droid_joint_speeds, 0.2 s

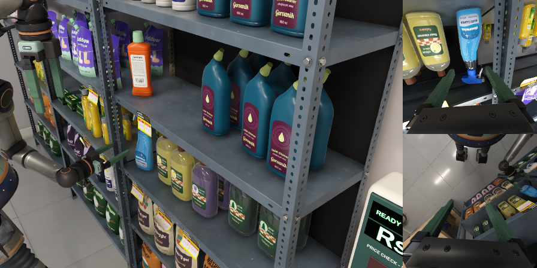R joints 150 0 -119 62 -27 101 -128, 384 -1 547, 0 0 -100, 0 100 0, 80. L joints -18 23 -19 114 -76 -87 90, 349 422 162, 48 88 0, -88 48 1, 76. Torso joints 364. Camera 819 -697 863, -12 87 -48, 99 13 -1

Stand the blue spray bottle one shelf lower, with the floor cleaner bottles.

done
